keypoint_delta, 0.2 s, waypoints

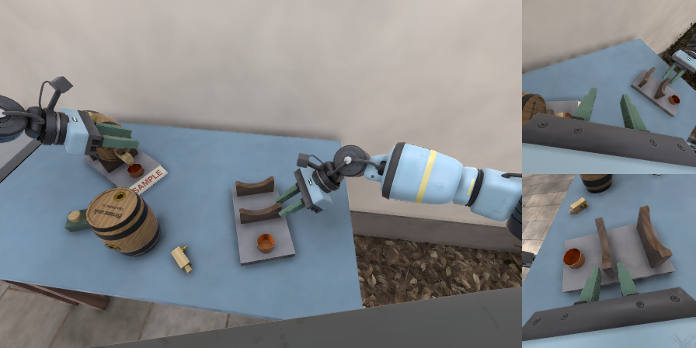R 58 529 329, -71 69 -13, -18 0 98, 29. L -315 372 421, 63 61 47, 63 -4 -78, 44. Base. Camera 593, 0 77 64, 100 0 0

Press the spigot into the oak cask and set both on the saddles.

R508482499507500461493500539 L500500500 B500500500
